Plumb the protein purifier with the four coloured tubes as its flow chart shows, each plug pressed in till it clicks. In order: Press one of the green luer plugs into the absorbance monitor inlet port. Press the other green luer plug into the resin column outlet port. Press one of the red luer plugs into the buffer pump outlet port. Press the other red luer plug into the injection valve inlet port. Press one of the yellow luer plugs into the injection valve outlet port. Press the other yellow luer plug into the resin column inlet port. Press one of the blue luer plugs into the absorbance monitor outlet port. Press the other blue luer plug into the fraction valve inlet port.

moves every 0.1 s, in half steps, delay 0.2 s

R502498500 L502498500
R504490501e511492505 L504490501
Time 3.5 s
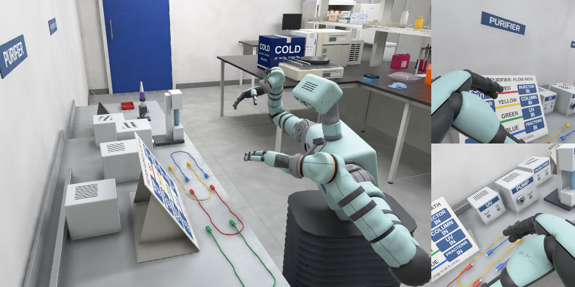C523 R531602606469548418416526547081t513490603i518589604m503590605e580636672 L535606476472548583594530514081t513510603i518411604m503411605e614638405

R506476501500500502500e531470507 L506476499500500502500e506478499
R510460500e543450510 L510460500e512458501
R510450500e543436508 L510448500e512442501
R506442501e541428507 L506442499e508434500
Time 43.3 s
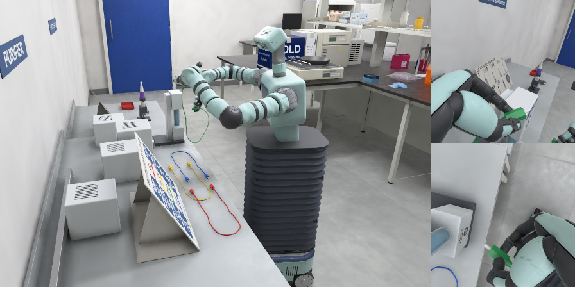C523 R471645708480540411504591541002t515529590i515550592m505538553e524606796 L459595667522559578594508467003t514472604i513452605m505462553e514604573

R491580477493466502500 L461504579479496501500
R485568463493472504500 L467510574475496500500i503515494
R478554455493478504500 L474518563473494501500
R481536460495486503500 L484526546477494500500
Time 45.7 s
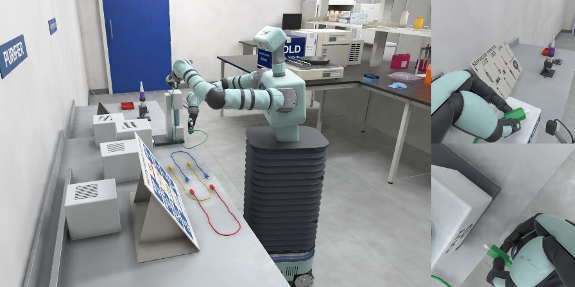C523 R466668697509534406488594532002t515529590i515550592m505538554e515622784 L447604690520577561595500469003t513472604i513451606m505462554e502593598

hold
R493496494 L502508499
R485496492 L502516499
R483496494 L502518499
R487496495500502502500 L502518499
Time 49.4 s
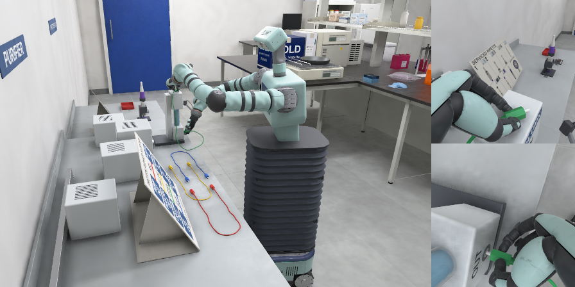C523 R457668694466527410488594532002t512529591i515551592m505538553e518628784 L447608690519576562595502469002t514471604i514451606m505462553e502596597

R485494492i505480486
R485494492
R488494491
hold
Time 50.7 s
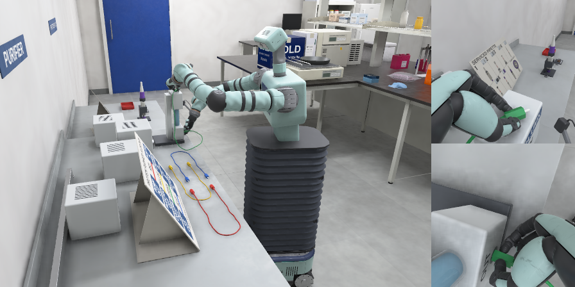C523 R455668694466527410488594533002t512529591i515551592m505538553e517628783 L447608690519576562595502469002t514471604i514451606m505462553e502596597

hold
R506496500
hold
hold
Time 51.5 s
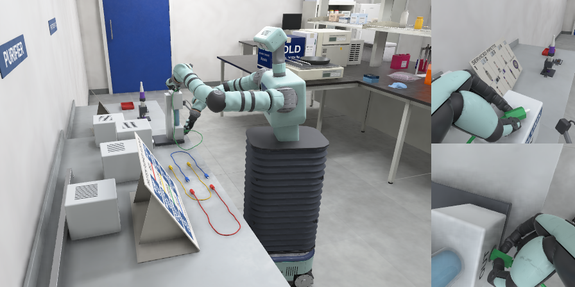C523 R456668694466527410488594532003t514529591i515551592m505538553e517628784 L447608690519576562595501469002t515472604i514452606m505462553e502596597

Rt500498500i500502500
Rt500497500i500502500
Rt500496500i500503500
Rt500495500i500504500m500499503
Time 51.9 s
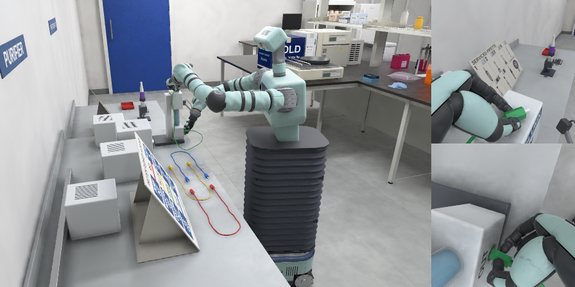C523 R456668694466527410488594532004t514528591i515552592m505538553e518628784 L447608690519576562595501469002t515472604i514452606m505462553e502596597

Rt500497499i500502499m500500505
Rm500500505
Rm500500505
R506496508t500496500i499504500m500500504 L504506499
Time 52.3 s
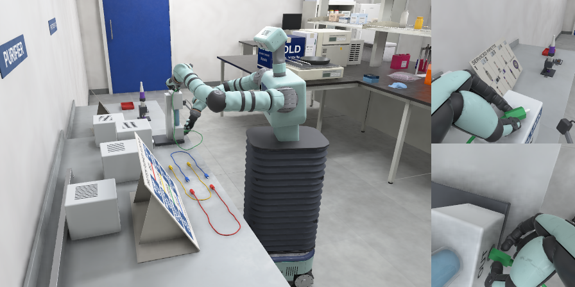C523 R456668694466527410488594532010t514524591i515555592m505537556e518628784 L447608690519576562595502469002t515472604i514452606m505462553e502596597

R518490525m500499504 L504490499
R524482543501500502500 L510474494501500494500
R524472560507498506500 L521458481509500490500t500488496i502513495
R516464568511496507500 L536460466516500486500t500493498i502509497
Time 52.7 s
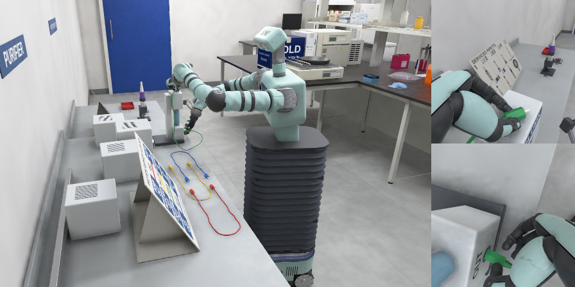C523 R458667698466527410488594533014t514521591i514559592m505537561e521625789 L447607690520576562595500469002t514472604i513452606m505462553e502594597

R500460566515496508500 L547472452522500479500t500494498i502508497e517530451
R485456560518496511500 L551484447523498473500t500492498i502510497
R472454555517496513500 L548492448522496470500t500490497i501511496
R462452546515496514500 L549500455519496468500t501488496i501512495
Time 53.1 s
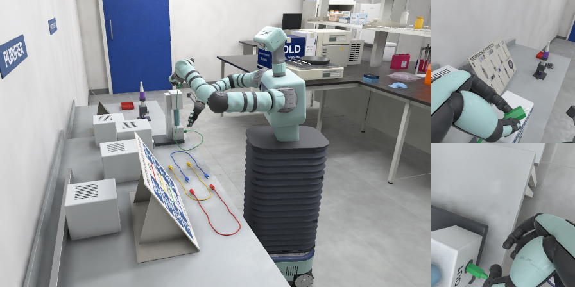C523 R460660713466533412482589541015t514520591i514559592m505536562e528614797 L455599683529564571595491470003t514473604i514452606m505462553e506598586

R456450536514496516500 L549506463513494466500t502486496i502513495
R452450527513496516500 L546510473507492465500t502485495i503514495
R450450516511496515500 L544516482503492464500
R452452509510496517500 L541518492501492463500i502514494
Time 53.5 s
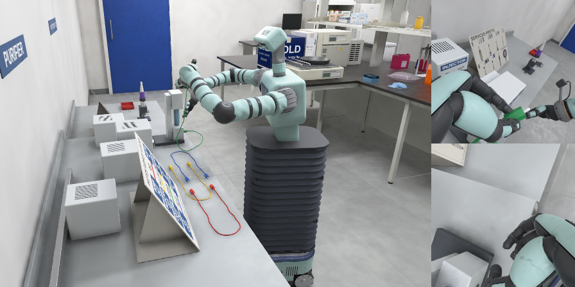C523 R450649723465540415470581550015t514520591i514559592m505536562e527607798 L466600674538548579592472473003t513472604i514452605m505462553e511603576

R455454507510496517500 L537520499499490465500i500515494
R459456506510496517500 L536518505496490466500
R463456507512496519500 L533518508496488466500t503490497i500510496
R465456510512494519500 L534514513496488466500t502494499i501506498
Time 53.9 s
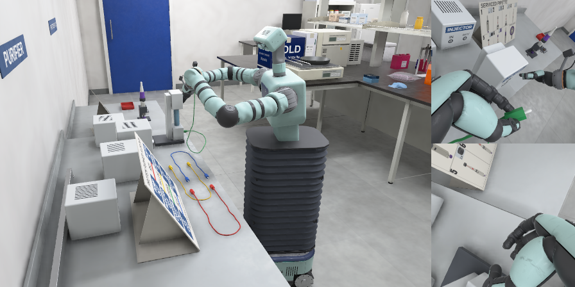C523 R441641725464542417461574554015t514520591i514559592m505536562e524605795 L473603673543537582584451478002t513472604i515452606m505462553e513605574

R467456514512494518500 L533510515496486466500t502494498
R471456515514496518500 L532504519496484468500t501493498m500500501
R475452516514494518500 L532498520493482469500
R479450519512494518500 L531494522493482471500
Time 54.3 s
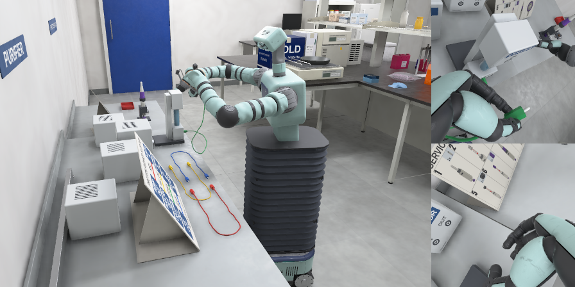C523 R432632728462544419449563558015t514520591i514559592m505536562e521602794 L480607676543528586570430488003t514473605i513452606m505462553e513605574

R485452519511496515500 L530490522492484475500
R488456515509496513500 L524486520491486479500
R493462511508496510500 L521488516494490482500
R496472507506498508500 L516492510495494488500
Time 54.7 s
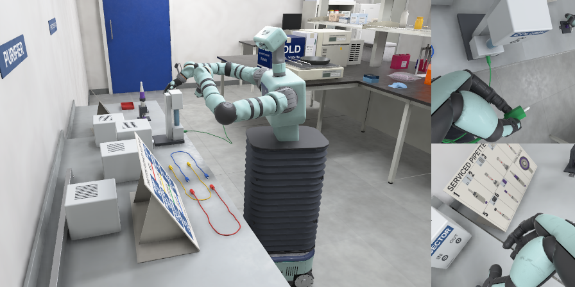C523 R426621732459547422438549562015t514520591i514559592m505536562e521597793 L487606681536524590552415502003t514473604i513451606m505462553e510600578

R499486504 L507494504497496495500
hold
hold
hold
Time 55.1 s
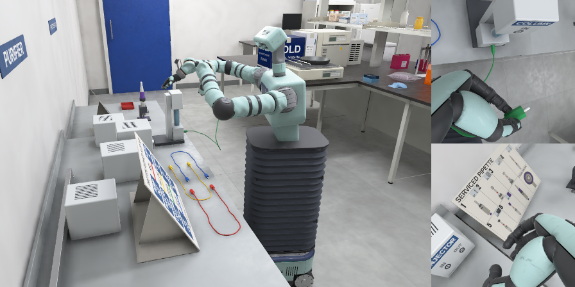C523 R425616734458548423435544562015t514520591i514559592m505536562e521596793 L489604684533525591546411507003t514473604i513451606m505462553e509599580

hold
hold
R505496497 L505498497
hold
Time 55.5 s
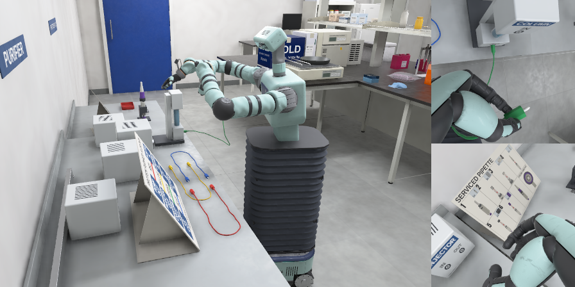C523 R425616734458548423435544562015t514520591i514559592m505536562e521596793 L489604684533525591546411507003t514473604i513451606m505462553e509599580

hold
hold
hold
R502492499 L502492499
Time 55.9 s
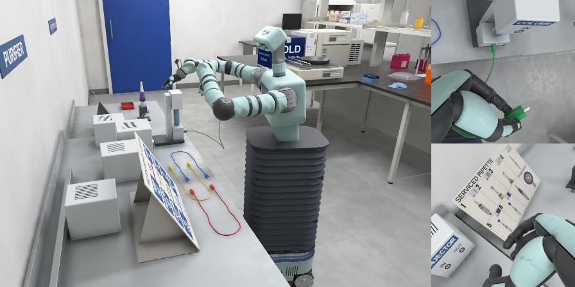C523 R425616734458548423435544562015t514520591i514559592m505536562e521596793 L489605683533525591546411507003t514473604i513451606m505462553e509599580

R504476499e499488496 L504478499e506474500
R504458499500500502500e501470494 L505460497e513448497
R507446498e502458492 L507448498e515438498
R507450498e499460489 L506452500e512444501
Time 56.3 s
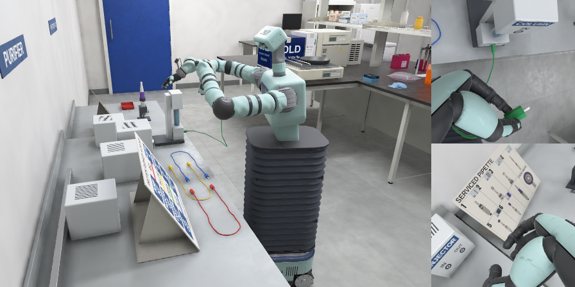C523 R425613734458548423435544562015t514520591i514559592m505536562e522592793 L489601683533525591546411507003t514473604i513451606m505462553e510593579

R500458498e497462489 L500456498e512450503
R497472497e497466489 L497470497e512458501
R499488498500500498500e498480491 Le508472500
R500498498 L500498498
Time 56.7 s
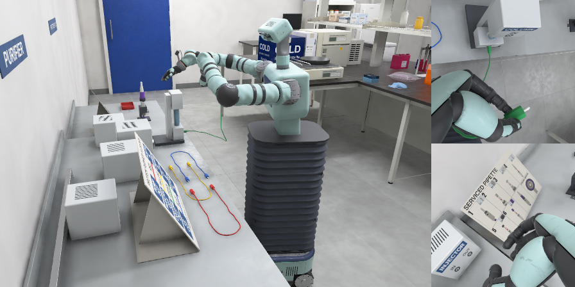C523 R426603734458547423435544562015t514520591i514559592m505536562e522583792 L490591683533525591546412507003t514473604i513451606m505462553e513581580

hold
hold
hold
hold
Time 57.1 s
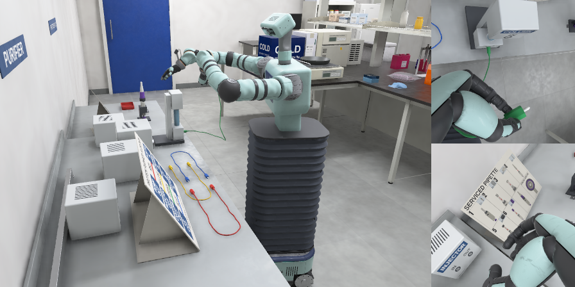C523 R425603734459548423435544562015t514520591i514559592m505536562e522583791 L489591683533525591546411507003t514473604i513451606m505462553e514580579

hold
hold
R502496499 B502500503
B510500513
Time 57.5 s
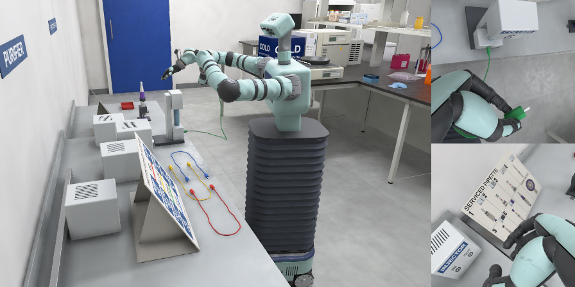C523 R425603734458548423435544562015t514520591i514559592m505536562e522583791 L489591683533525591546411507003t514473604i513451606m505462553e514580579

B522500528
B533500543
B543500555
B549501564
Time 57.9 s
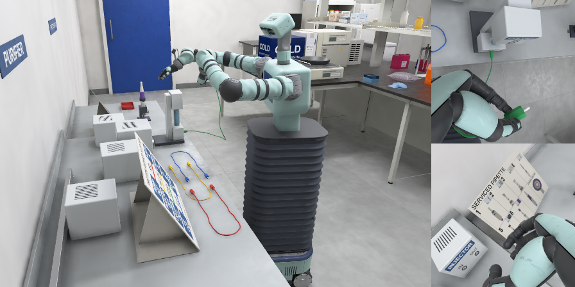C523 R417602724463547420431544558015t514520591i514559592m505536562e504583784 L484590677527525593546412510003t514473604i513451606m505462553e513580573

B552502568
B553502568
B550501565
B544501557
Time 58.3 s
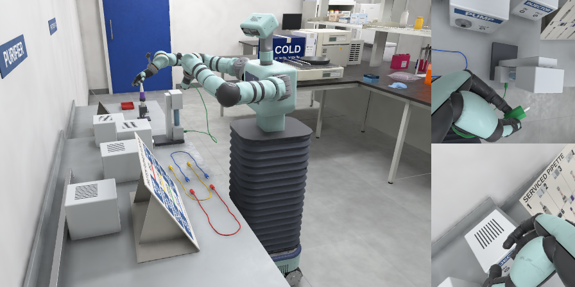C523 R387604686480548415422545543015t514520591i514559592m505536562e462583762 L461591653509525597542411519003t514473604i513451606m505462553e513580557

B535501546
B525500533
L509494505 B513500517
hold
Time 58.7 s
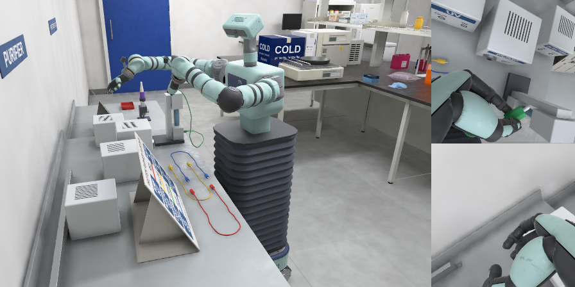C523 R371603651494548413416544530015t514520591i514559592m505536562e435582742 L449591631493524597539411525003t514473604i513451606m505462553e516580546

hold
hold
hold
hold
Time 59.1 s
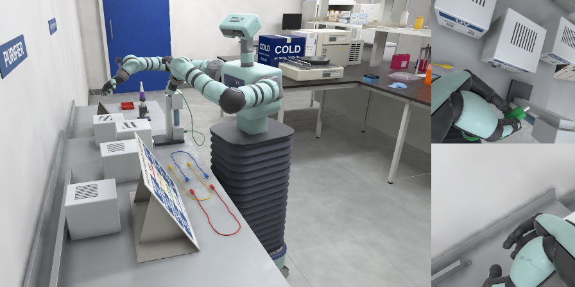C523 R371602648495548412415544529015t514520591i514559592m505536562e434582741 L450590629491525596539412526003t514473604i513451606m505462553e516580545

hold
hold
hold
hold
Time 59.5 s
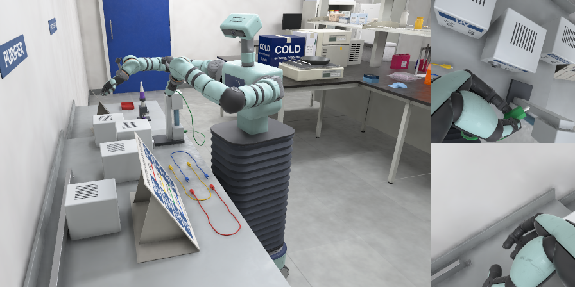C523 R370603647495548412415544529015t514520591i514559592m505536562e433583740 L449591628491525597538411526003t514473604i513451606m505462553e516580545

hold
hold
R508504484501498508500 L504528501497496497500
R515510469502496520500 L512558505494492492500
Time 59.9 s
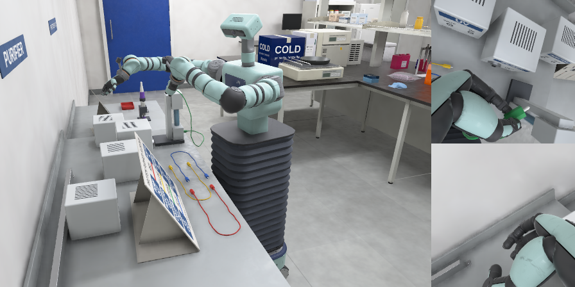C523 R370603648495548412415544529015t514520591i514559592m505536562e434583740 L449591629491525597538411526003t514473604i513451606m505462553e516580545

R520512460500494528500 L518574507492490491500
R523512457499492533500 L521580506490490490500
R522510461499488533500 L522574505490488490500t500492498i501507498
R518508466497484532500 L522564505489486491500t500490497i502509497
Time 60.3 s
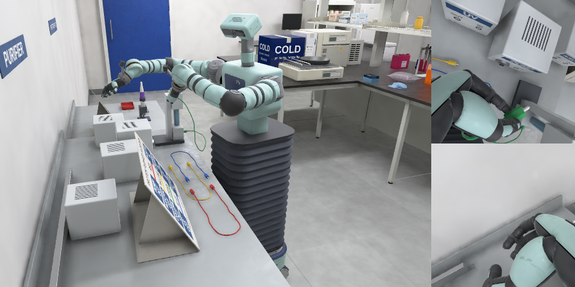C523 R373605641491547412408530526015t514520591i514559592m505536562e433587738 L451604630487530595532411532003t514473604i513451606m505462554e516584544

R514508473497480529500 L522554502489488491500t500492498i501508498
R513510475498478527500 L518546500489488491500t501491497i502509496m500500499
R512510476497476526500 L514542496491486492500t501493498i501508497
R512512476498474524500 L509542492491484492500i501507497
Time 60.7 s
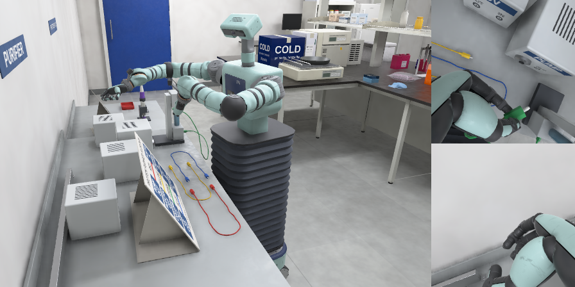C523 R376608633492544411401508513015t514520591i514559592m505536562e432593737 L455619630481538591522412542003t513472604i513451606m505462554e516587544

R514514473502474523500 L501544486491484492500m500500501
R519514467504472521500 L495548478491482492500i501507498
R527514458506472518500 L487556469491478492500
R535514451511472514500 L479562462489476494500i501508498
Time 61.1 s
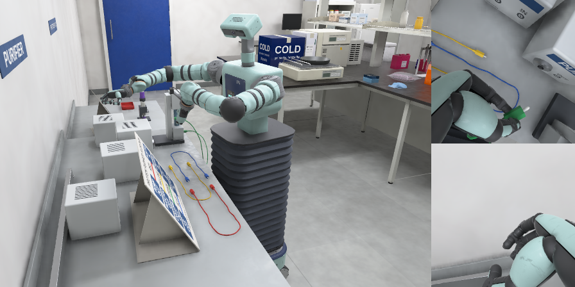C523 R379612627502544410401490493015t514520591i514559592m505536562e432596735 L455630628473545585511414550003t513472604i513451605m506462553e516589545

R548514444520474511500 L471566453488474495500
R558514439525476507500 L464566450488472495500t501491497i501510497
R559520440529480503500 L457564452488472498500t501489497i502511496m500500499
R558530442533486501500 L450562457490472500500t501488496i502512495
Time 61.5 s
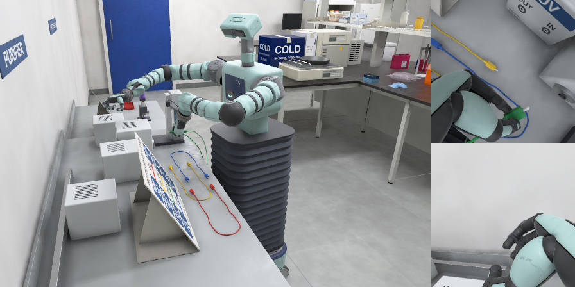C523 R387616616515554417406482471015t514520591i514559592m505536562e429589726 L449645618460553575497418557003t513472604i513451606m506462554e515594546

R554544446534488499500e493458427 L443556466489472501500t502487496i503514495
R551556451534490497500 L437552476489474501500t502485495i503514495
R540562460531492497500 L440546485490476502500
R531562468527494499500 L448536491490480502500i501515494
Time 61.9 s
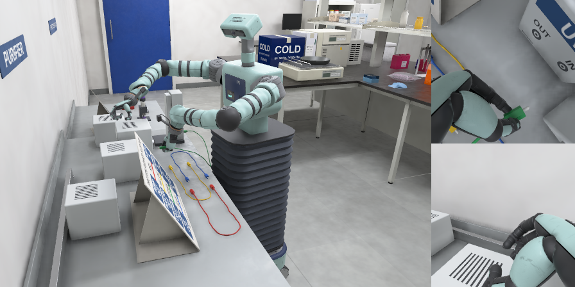C523 R399626604523572435410490457015t514520591i514559592m505536562e427581711 L436659609447559561484422561003t514472604i514452606m506462553e509601552

R522554479518496500500 L463522495493486502500
R514542489510498500500 L480510499496492502500
R508524496 L493502502
L499496502t502490497i502510497
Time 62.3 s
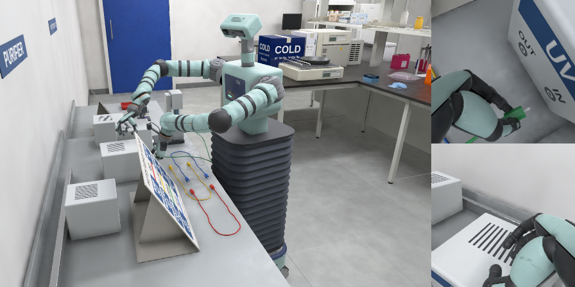C523 R405639598527582449412499453015t514520591i514559592m505536562e428583701 L426667607439561551477426563002t514472604i513451606m506462553e504604559

Lt501494498i501506498
R503496500
R503496500 Lm500500501
hold
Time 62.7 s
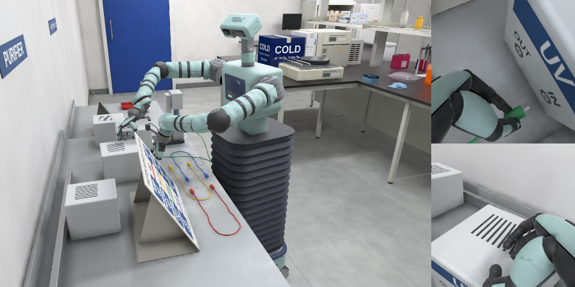C523 R405642597527582450412500453015t514520591i514559592m505536562e428584701 L425667607439561550477426563003t514472604i513451606m506462553e504604559

hold
L502496501
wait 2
R503506500 L494498498
R503516500 L487498494500498500500
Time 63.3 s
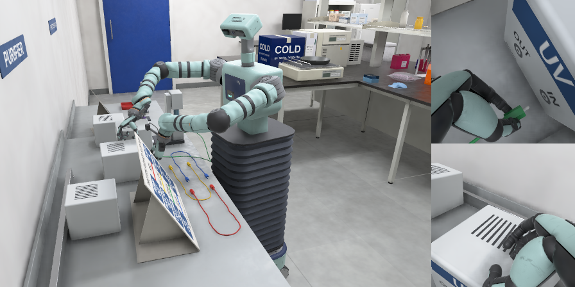C523 R405642597527582450412500453015t514520591i514559592m505536562e428584701 L425667607439561550477426563003t514472604i513451606m506462554e503604559

R502518501 L484498495
R503516503 L487498494
R504514501 L490498497
R504510501 L494498498
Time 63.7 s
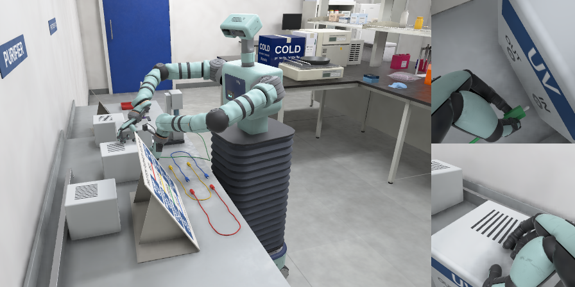C523 R405646597527582450412500453015t514520591i514559592m505536562e428587700 L421667606438562549476426563003t514472604i513451606m506462554e502604561

R504510501 L495498496
R503510500t499499501 L494498495
R503510500t498498501 L493498496
L494498498
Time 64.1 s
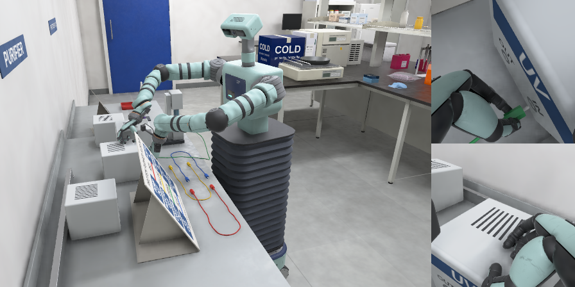C523 R405646597527582449412499452015t515521590i514559591m505536562e428587700 L420667605438561549476426563003t514472604i513451606m506462554e502604562

hold
Ri499501502 L500496500
Rt497498502
hold
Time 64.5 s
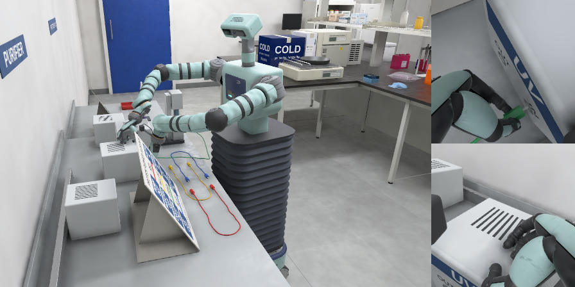C523 R405646597527582449412499452015t515520590i514559591m505536562e428587700 L419667605438561549476426563003t514472604i513451606m506462554e501604562

Rt496498502 Lt501492498i501509497
L498498499t502486495i503515494
Rt496497502 L497498497t502483494i503518493
Ri499501502 L495496496
L491496495t502479492i504521491m500500499
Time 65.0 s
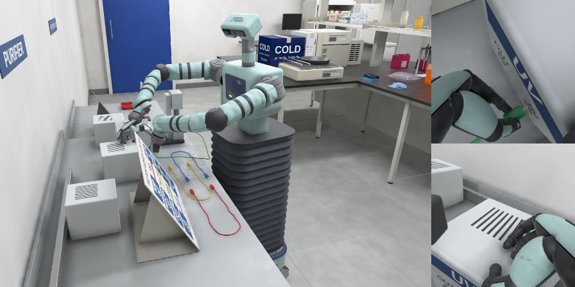C523 R405646597527582449412499453015t515520590i514559591m505536562e428587700 L419667605438561549476426563002t514471604i513451606m506462554e501605562

L487496497t503476489i505525488
Rt495496501 L486494499t505473487i506528485
L484494497t506471485i507532482
L484494497t507469482i508535478
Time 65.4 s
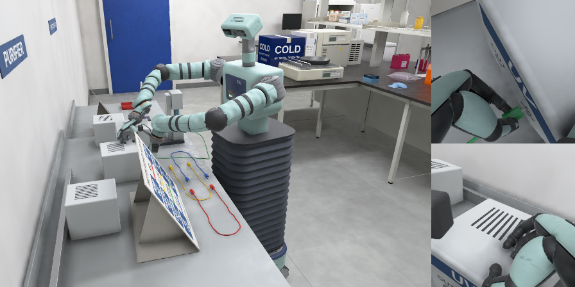C523 R405646597526582449412499453015t515521590i514559591m505536562e428587700 L417667604439562549476426563001t512470604i513451606m506462553e500604563

Ri499502502 L486494499500500503500t507468481i508536476
Rt496496502
Rt496496502 Li508536477
hold
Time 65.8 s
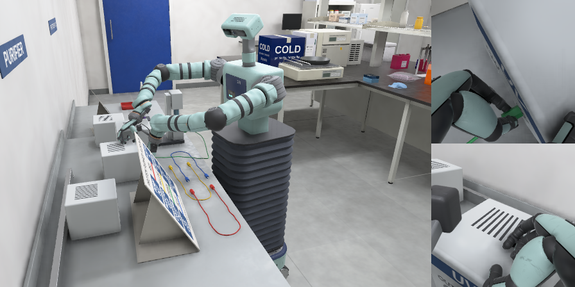C523 R405646597527582449412499453015t514520590i514559592m505536562e428587700 L416667604439561550476426562000t512469603i513450606m506462553e500604564

Rt496495502
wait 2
L502496501
Ri499503501 L507498504
L507498504
hold
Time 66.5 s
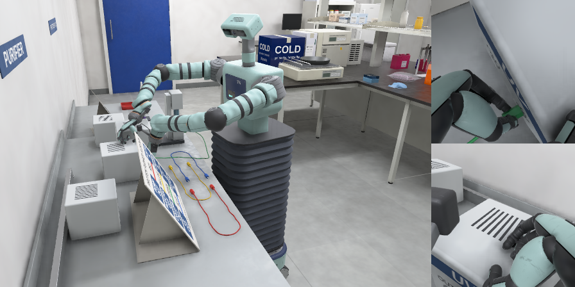C523 R405646597527582450412500453015t514519590i514558592m505536562e428587700 L416667604438561549476426562000t514469603i513450606m506462553e500604563

Li508536476
hold
Ri499504501 Lt503476488i506529484
Rt496496501 Lt501491497i502511496
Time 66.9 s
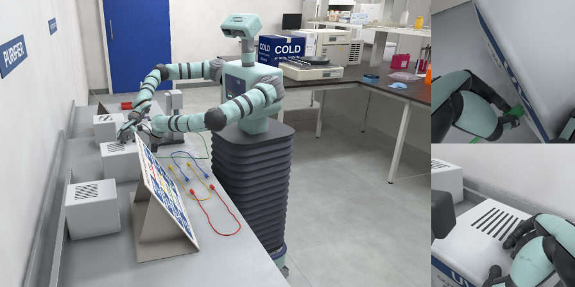C523 R405646597527582450412500453016t514519590i514559591m505536562e428587700 L417667604438561549477426563000t515469603i513451606m506462553e500604563

Lt500501500i500499500
Rt498499500i500499500 Li500498500
Rt500503500i501495499m500500498 Lt499501500i499498500
Rt500506499i501491498m500500497 Lt499502500i499498500
